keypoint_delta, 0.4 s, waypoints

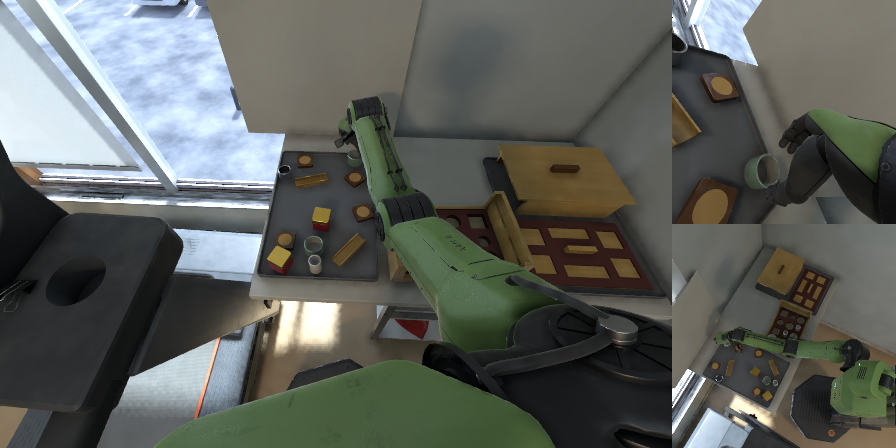R 57 579 655, 26 96 13, -46 1 89, 55, tips 15 12 124, 24 82 125, 6 82 125, -10 40 66. Base. Camera 650, 0 84 54, 100 0 0

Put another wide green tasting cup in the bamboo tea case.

R500516499502500496498499505i500500500r500500500
